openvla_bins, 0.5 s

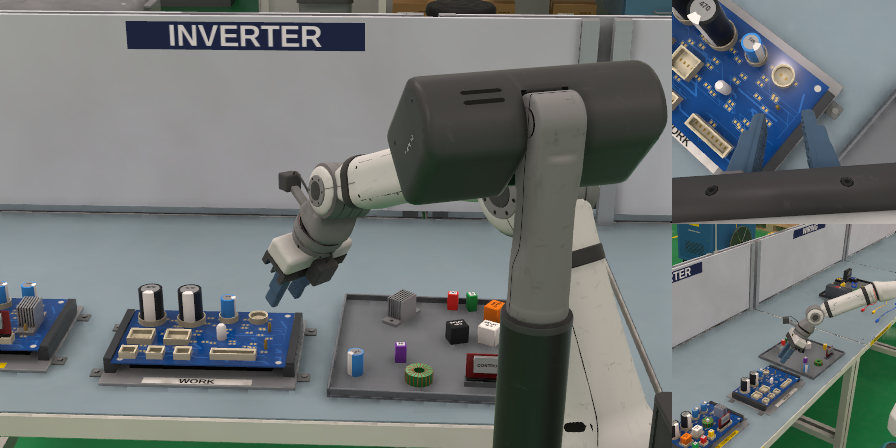R -72 97 1551, -35 63 69, 75 -25 61, 30. Camera 1578, 0 -92 -38

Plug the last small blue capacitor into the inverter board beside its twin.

142 137 114 126 196 154 70
